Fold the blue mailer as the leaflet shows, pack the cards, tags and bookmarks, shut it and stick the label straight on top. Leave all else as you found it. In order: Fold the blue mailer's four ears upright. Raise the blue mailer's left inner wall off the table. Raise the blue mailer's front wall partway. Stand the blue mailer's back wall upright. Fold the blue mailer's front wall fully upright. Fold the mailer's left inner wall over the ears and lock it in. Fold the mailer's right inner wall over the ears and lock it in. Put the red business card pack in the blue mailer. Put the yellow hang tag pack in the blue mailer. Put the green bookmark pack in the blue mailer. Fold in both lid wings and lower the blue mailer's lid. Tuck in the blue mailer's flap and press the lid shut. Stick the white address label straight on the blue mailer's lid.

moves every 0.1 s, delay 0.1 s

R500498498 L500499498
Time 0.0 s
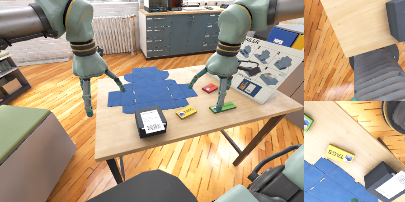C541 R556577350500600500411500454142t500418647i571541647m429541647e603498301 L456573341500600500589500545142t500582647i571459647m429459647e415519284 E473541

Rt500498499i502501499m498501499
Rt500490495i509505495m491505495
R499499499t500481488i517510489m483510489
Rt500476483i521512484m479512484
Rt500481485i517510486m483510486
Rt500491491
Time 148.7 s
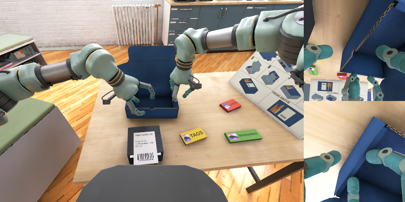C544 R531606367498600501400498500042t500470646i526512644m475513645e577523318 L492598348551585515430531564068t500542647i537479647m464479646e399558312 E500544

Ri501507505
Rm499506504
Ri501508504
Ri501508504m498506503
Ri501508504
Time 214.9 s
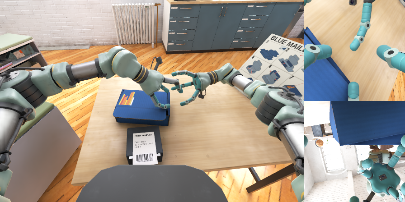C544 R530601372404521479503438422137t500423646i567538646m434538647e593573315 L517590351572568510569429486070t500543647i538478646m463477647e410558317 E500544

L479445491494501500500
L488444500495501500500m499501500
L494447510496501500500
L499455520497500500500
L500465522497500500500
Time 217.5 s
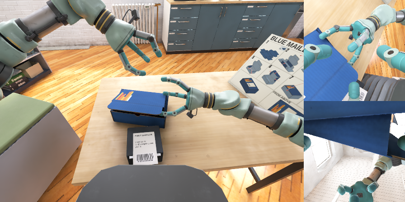C544 R512591350402504521481442421129t500428647i563536647m437536647e622584289 L498556354572569494568428483070t500543647i538478646m463478647e405539314 E500544

R501488512479500503500
R502485514477500504500
R503485515477500504500
R502487516477500504500
R503487517477500504500
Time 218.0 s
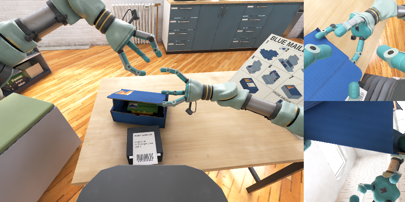C544 R512586357402505519485417446129t500428647i563536647m437536647e619576296 L498556353572569494568428483070t500543647i538478646m463478647e405539314 E500544

R503489517478500503500
R503490517479500503500
R501493509490500501500
R500496498503501499500i499500500
R498498489515501497500
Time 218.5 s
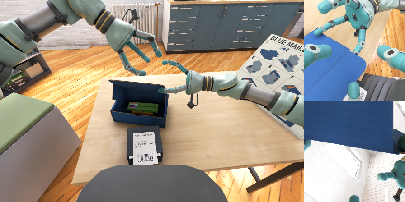C544 R513583363402506518488407466129t500428647i563536646m437536647e617571299 L498556353572569494568428483070t500543647i538478646m463478647e405539314 E500544

R498499484520501496500
R498499483522501496500
R497501483523501496500
R497502483523500496500
R497503483523500496500
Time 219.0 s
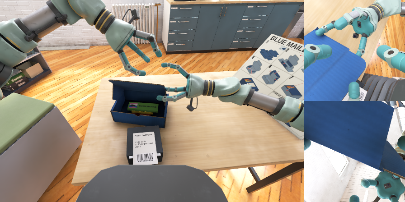C544 R512583357402506521483421441129t500427646i563536646m437536647e619574296 L498556353572569494568428483070t500543647i538478646m463478647e405539314 E500544

R498502487518500497500
hold
hold
R499499498
hold
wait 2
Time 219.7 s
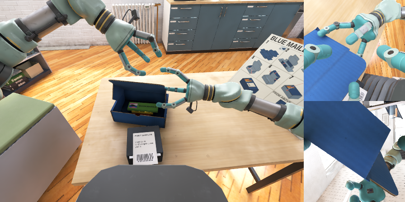C544 R512584353403505522481435427129t500427646i563536646m437536647e621578293 L498556353572569494568428483070t500543647i538478646m463478647e405539314 E500544

hold
R499499500
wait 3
R499502496508499498500
R499506493515499497500 L500499499
R499513494519499497500 L504503498
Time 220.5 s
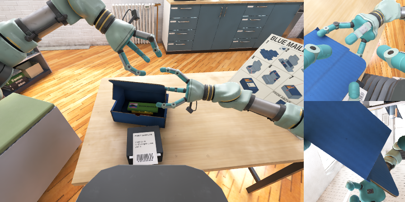C544 R511585353403505522480436426129t500427646i563536646m437536647e621578293 L498556353572569494568428483070t500543647i538478646m463478647e405539314 E500544

R499517499517500497500 L509507498
R500519507 L513510497
R502517512503500500500 L514510497
R503514514497500501500 L514510496
R502511513494500501500 L513510497500499500500
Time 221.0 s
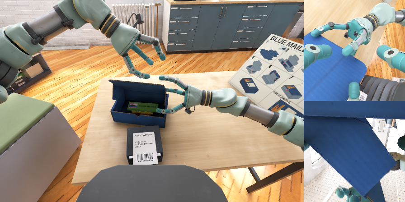C544 R512592354402504522479453414129t500427646i563536646m437536647e619585292 L502559353572569494568428483070t500543647i538478646m463478647e407541315 E500544

R501508511493501501500 L509507497
R501506508493501501500
R501503504495501501500
hold
hold
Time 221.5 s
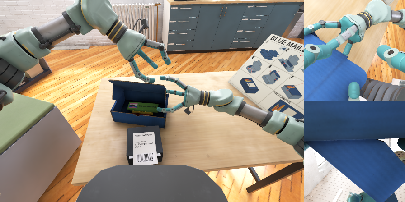C544 R512596359403504522479445419129t500427646i563536646m437536647e616587293 L505562353572569495568428483070t500543647i538478646m463478647e409543316 E500544

hold
L500501499
L499505498501500500500
L498509492502500499500
L497512485504500499500
L497514483504500499500
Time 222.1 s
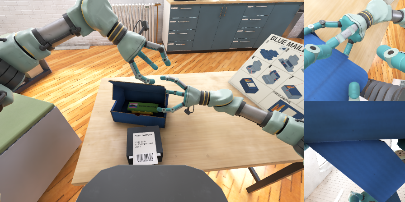C544 R513596359403504522479444420129t500427646i563536646m437536647e616587293 L505565351572569496568428482070t500543647i538478646m463478647e406545315 E500544

R499498499 L497516483504500500500
L497521487
L498526491501500500500m499500499
L499529497498500500500
L500529502496500500500
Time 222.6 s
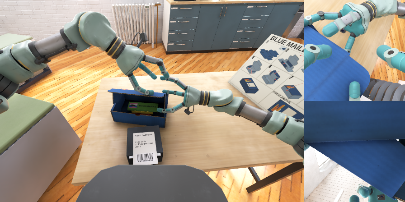C544 R513596359403504522479445419130t500427646i566535646m437536647e616587293 L504572346572569499567429479069t500543647i538478646m463480647e403549314 E500544

Ri494502502 L501527508494500501500m499496500
Ri492501503 L502525512493500501500m498494501
Ri490501503 L503522514494500501500m496492502
Ri488500503 L503518514495500501500m497490503
Ri486500504 L502515512496500501500m499487503
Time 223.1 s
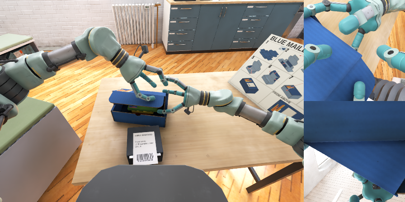C544 R513596359403504522479446418134t500426646i571535645m437536647e616588293 L505582349572569492568428486069t500543647i538478646m461488644e405555315 E500544

Ri488502503m501499500 L502512509m502484503
R499498499t500507502i486499504m507496502 L501509506m504484502
Rt500511502i482495504m512493502 L500506503501499500500m506483502
Rt500513502i480494504m513492502 L500504501m508483502
Rt500510502m509495501 Lm508484501
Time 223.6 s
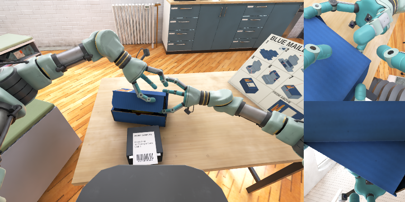C544 R513596359403503522479446418127t500427647i569534645m443533648e616588293 L505585352571569488569428490073t500543647i538478646m456485646e408556317 E500544

Rt500505501i488498503m501500500 Lm509487500
Rt500502500i494499502m495503499 Lm510488499
Rt500501500i497500501m493504499 Lm509490499
Rt500499500i497500501m493504499 Lm509492499
Ri498501501m494503499
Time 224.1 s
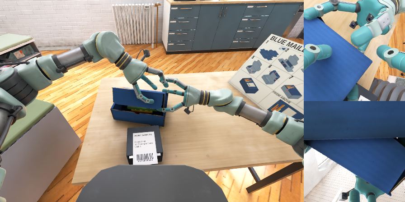C544 R512596360403503523479446419121t500430647i563534647m446531648e616587294 L506586352571570488569428490073t500543647i538478646m461473647e408557317 E500544

Rt500499500i498501501 Lm508495499
Rm497502500 Lm508496499
R500500499499499500500t500499500i498501501m497502500 L498500501m509497499
R500498499502498499500t500498500 L498499499
R500498499503498499500t500493500i504504500m492505499 Lm508498499
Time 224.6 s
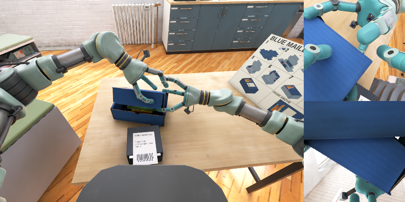C544 R513596360403503522480446418128t500429647i565536647m440535648e616587294 L505586352571570489569428490072t500543647i538478646m463473647e408557317 E500544

Rt500493500m491505499
Rt500493499i504504499 Lm507499498
Rt500495499i502501500 L500499500
Lm506501499
Lm505502499
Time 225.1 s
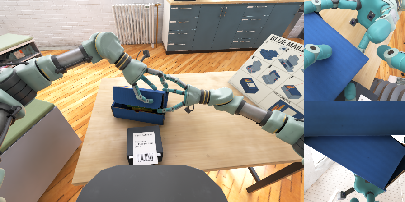C544 R513595359402504521480449416142t500420647i570540646m430540646e616587294 L505586352571570489569428490071t500543647i538478646m466472646e408557317 E500544

R503500500498496500500i499500500 Lm504503500
R507501502497489500500
R511503504493484501500 Lm503503500
R513505506489481501500 Lm503504500
R512507506486483500500t500498499 Lm502505500
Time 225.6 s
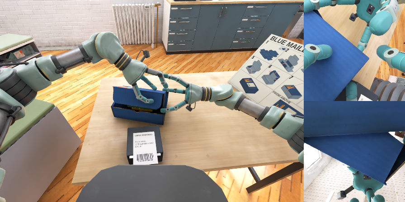C544 R515595360400503508491446417142t500420647i569540647m430540646e614586297 L505587352571570489569428490070t500543647i538478646m465475646e408557317 E500544

R509509504484486499500 Lm502505500
R506511501486491499500t500495498 L500501502m503504500
Rt500493497 L500504504503501499500m504503500
R501512497492498498500t500491496 L499507505504501499500
Rt500489496 L499508504505501499500m506500499
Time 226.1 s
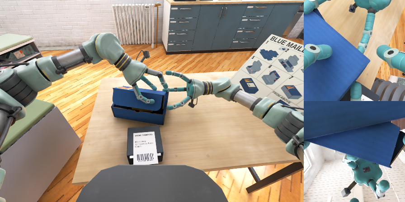C544 R518595362400502493505437423140t500426648i569540647m430540646e607583304 L505587352571570489569428488071t500543647i538478646m460481647e408557317 E500544

Rt500488496 L499507503504501499500
Rt500487496
Rt500487495
Rt500486495 Lm508498500
Rt500486495
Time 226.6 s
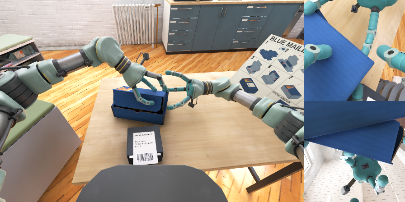C544 R518595363400502492505437423141t500424648i569540647m430540646e607583304 L505590353571569490568428485071t500543647i538478646m459483646e407559317 E500544

Lm509497500
Rt500486495 L500499501502500500500m509496499
L500497497504501499500m510496499
L500495493505502499500m510495499
Rt500485494 L500494490506502499500m510494499
L500493488506502499500m509494499
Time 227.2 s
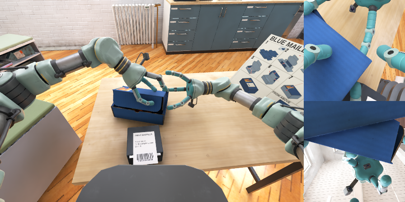C544 R518595362400501492505437423142t500424648i569540647m430540646e607583304 L505589351572569492567428481069t500543647i538478646m464480646e406559316 E500544

L502493488507502499500
Rt500484494 L503492488506501499500m505496500
L504492489506501499500m503498500
Rt500484493 L504493489505500498500m502498500
L503495492m500498500
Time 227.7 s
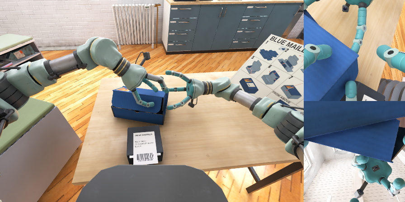C544 R518595362400501492505437423142t500424648i569540647m430540646e607583304 L506586346573569497566429474068t500543647i538478646m469475646e403558314 E500544

Rt500483493 Lm499498501
Lm498498501
Lm497499501
Lm497500500
Lm496501500
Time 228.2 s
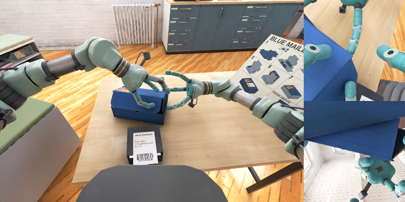C544 R518594362400501492505437423142t500423647i569540647m430540646e607583304 L507585345573568498565429473069t500543647i538478646m467474647e402558314 E500544

Lm496501500
L501500500m496502500
L501501501m496503500
Lm497503500
Rt500483493
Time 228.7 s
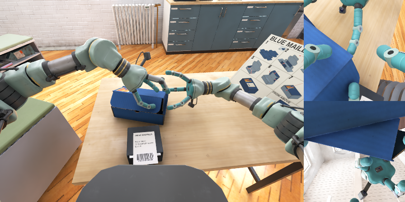C544 R518594362400501492505437423142t500423647i569540647m430540646e607583304 L507586345573568498565429473071t500543647i538478646m462478647e403558314 E500544

hold
hold
L500499494504500500500m501500500
L499498489507500499500m501499500
L497499485512500498500e485500491
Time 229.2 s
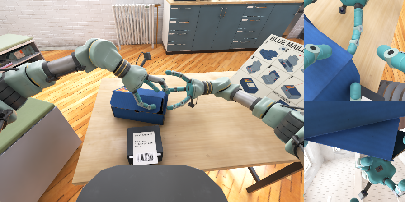C544 R518594362400501492506437423142t500423647i569540647m430540646e607583304 L507586344573568500565430471071t500543647i538478646m461479646e401558313 E500544

L497501485514500497500m501499500e484502490
Rt500482493 L498507492515500497500e486507491
L500512500514500497500m501499500e492513494
L502514509512500497500e497513497
L503511515508500498500
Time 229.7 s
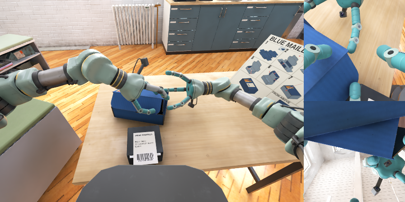C544 R518594362400501492505437423142t500423647i569540647m430540646e607583305 L506588342576564513563434458070t500543647i538478646m462479646e397560311 E500544

L504508518503500499500
L505507520499500500500m503498500
Rt500482492 L505506520495500501500m504497500
L504504519494500501500m506498500
L503502513495500501500m507498500
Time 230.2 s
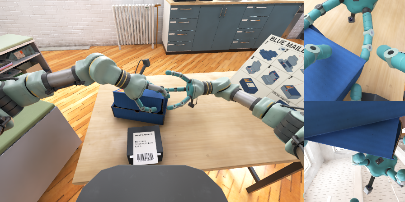C544 R518595362400501492505437423142t500423647i569540647m430540646e607583305 L508592349576563513562434457073t500543647i538478646m458479647e399563312 E500544

Rt500481492 Lm508498500
Lm509498500
Lm510498500
Lm510498499
Rt500481491 Lm510498499
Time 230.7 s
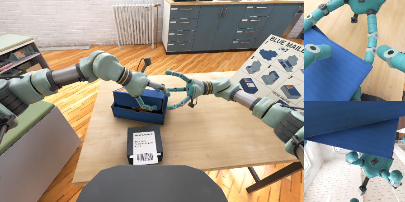C544 R518594362400501492506437423142t500422647i569540647m430540646e607583305 L508593351576565511563433460072t500543647i538478646m460478647e401563314 E500544

Lm510498499
hold
hold
Lm508498499
Rt500481492
L500502502498500500500
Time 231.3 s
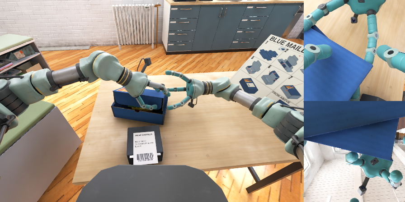C544 R518594362400501492506437423142t500422647i569540647m430540646e607583305 L508593351576564511563433460070t500543647i538478646m463478647e401563313 E500544

L500507502493500501500
L500511501492500502500
L500511499
R501509498496500497500t500480491 L499510496495500501500m505497500
R501501496503499498500 L498508494491500502500m504497500
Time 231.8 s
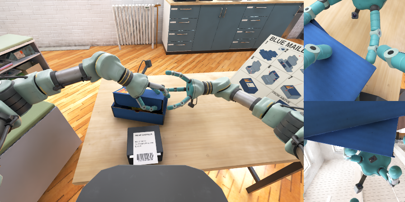C544 R518594362400501492506437423142t500422647i569540647m430540646e607583305 L508596351575566506564431465069t500543647i538479646m465479646e403564314 E500544

R508494496507499498500 L497507494489500502500i499499500
R521488497508499499500 L498504496491500502500m504499499
R530482496505500500500t500501500 L498504493
R534482492500501500500t500513506 L496504486497500501500i495497501m505502499
R534484490496501499500t500515507 L493508482i494496501
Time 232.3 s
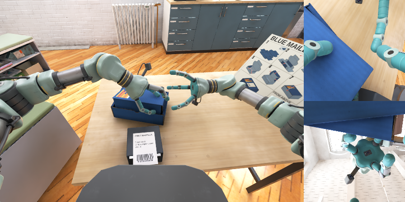C544 R523592360400503491506444417142t500404639i569540647m430540646e610581301 L507598348573568500565429472073t500543647i542483646m462475647e403564313 E500544

R534484489493501499500t500511505 L493511483m504503499
R527487491494501499500t500505502 L494514488500500500500i493495500m501502500
R516492494 L496516492501500500500i493495500
R506496497498500500500 L498515494501500500500i492494499m496498501
Li493493500m492494503
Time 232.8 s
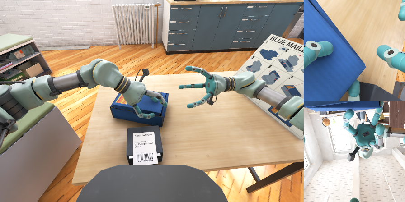C544 R536586357400504493504439421142t500420647i569540647m430540646e619577296 L505602344573568500565430472064t500543647i540482647m471483644e400566311 E500544

L501501497i493492500m489491504
L501483497m487487505
L501475497i496493500m485485505
L501478497i499497500m492492502
R499498498 L500488497i504503500m500501499
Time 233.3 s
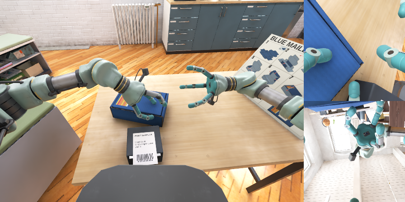C544 R537586357400504492504438422142t500420647i569540647m430540646e619577295 L505599343573568500565430472070t500543647i533474647m461476648e399565311 E500544

Li505504500m503504499
Li504504500
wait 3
L499498498
hold
hold
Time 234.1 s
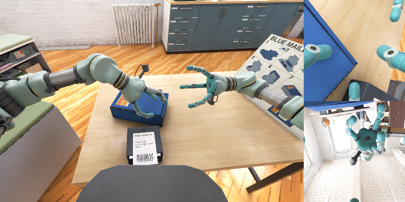C544 R537586357400504492504438422142t500420647i569540647m430540646e619577295 L505596343573568500565430472071t500543647i537479647m462478647e399563311 E500544

L499498499
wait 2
R492498490508500499500t500508500i493496500m508496500 L480491509499496499500t500492500i493504500m508504500
R485498482515500499500t500512500i490494500m511494500 L461484520497493499500t500488500i489506500m511506500
R479498475520500499500t500511500i490494500m510494500e509501490 L444482529496489498500t500488500i489506500m511506500
R478497474522501499500t500508500i491494500m510494500 L439487530495488498500t500488500i489506500m511507500
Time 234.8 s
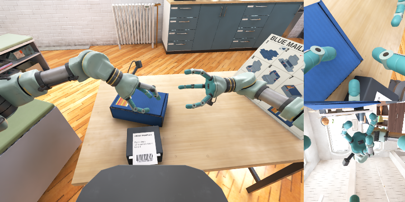C544 R534586354400505493504446416125t500429647i561535647m439535647e620577294 L497593347574568502566429476053t500534647i530483647m469482647e396562309 E500544

R478498474522501498500t500505500i490494500m510494500 L438494531495488497500t500488500i489506500m511507500
R479498474522501498500t500505500i490494500m510494500 L439498532495488497500t500493500i495503500m506504500
R479498474522500498500t500506500i490495500m510494500 L439500532495488497500t500492497i489506495m511506495
R479498474522500498500t500507500i490495500m510494500 L439499532495488497500t500497500i497502500m504502500
R478499473522500498500t500508500i490494500m510494500 L439499532495488497500t500493497i492505496m509505496
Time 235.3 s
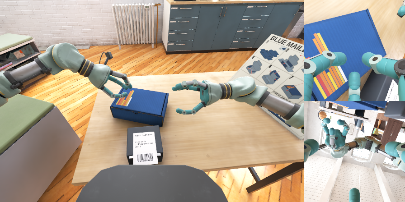C544 R525586343401509496502476403096t500439647i546527647m454527647e625577289 L471591361575565511566425494022t500519645i516490645m484491645e385562300 E500544

R478499473522500499500t500509500i490494500m510494500 L439500532496488497500t500485493i482511490m519511489
R479499474522500499500t500509500i490494500m510494500 L440500532496488497500t500499500i499501500m502501499
R479499474522500499500t500509500i489494500m511494500 L439500532496488497500t500495498i492504496m508504496
R479498474522500498500t500511500i489494500m511494500 L440499532495488498500t500508505i509494506m491494506
R479498473522500498500t500512500i489494500m511494500 L443499530495489498500
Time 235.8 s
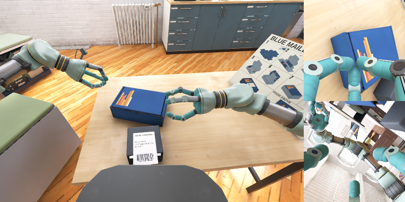C544 R515586332401512500501509400063t500453647i531518647m469518647e626579286 L445591376576562520561422511002t500511643i507496642m494496641e381562296 E500544

R479498473522500498500t500512500i495497500m505497500 L461499521497492498500
R479498473522500499500t500513500i495497500m505497500 L480498510
R479498474522500499500t500513500
R480498475521500499500t500507498i489494496m511494496
R486498482515500499500t500503500i498499500m501499500 L501499499500500501500
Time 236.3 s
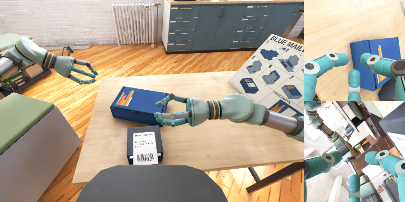C544 R506586322401514504502541409035t500473647i522513647m479512647e627579285 L432591383575561524558421519020t500518647i516491647m485491647e383561298 E500544

Rt500502500i501500500 L501499499
hold
hold
hold
hold
hold
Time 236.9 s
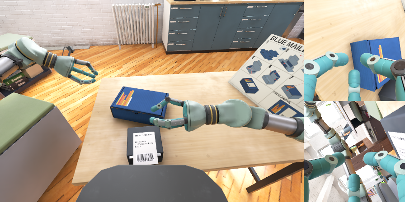C544 R504586318401514506502549413032t500476647i521512646m479512647e626577287 L432591383575562524559421519020t500518647i516491647m485491647e383560299 E500544

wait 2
B499502497
B495506487
L501498498 B489513472
B483520458
B479527446
B476532437
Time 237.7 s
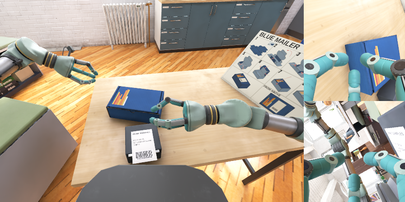C545 R503586318401514506502549413032t500476647i521512646m479512647e626577286 L432591383575562524559422519020t500518647i516491647m485491647e382560297 E500544

B474535430
B473536426
B473537425
R500499499 B473536428
B475533434
